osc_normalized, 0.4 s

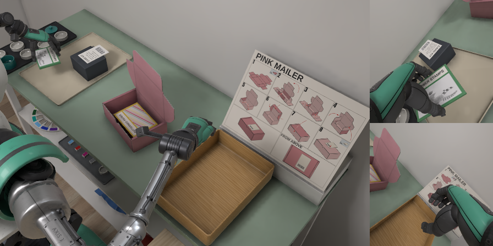R 438 -350 1098, 24 9 -97, 91 33 26, 50, tips 15 14 125, 21 79 125, 4 79 125, -12 80 121, -28 82 109. L 479 523 908, 0 -3 -100, -92 40 -1, 85, tips 16 4 125, 21 -97 127, 4 -95 125, -13 -94 122, -27 -92 108. Base. Camera -80 -791 1947, 49 45 -75, 68 -74 0

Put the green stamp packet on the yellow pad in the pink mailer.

[0.000, 0.000, 0.000, 0.000, 0.000, 0.000, -0.04, 0.000, 0.000, 0.000, 0.000, 0.000, 0.000, 0.000, 0.000, 0.000, 0.000, 0.000, 0.000, 0.000, 0.000, 0.000, 0.184, -0.582, 0.075, 0.004, 0.003, -0.019, -0.45, -0.009, 0.000, 0.004, -0.001, 0.008, 0.000, 0.000, 0.000, 0.000, 0.004, -0.007, -0.002, 0.000, 0.000, 0.000, 0.000, 0.000, 0.000]
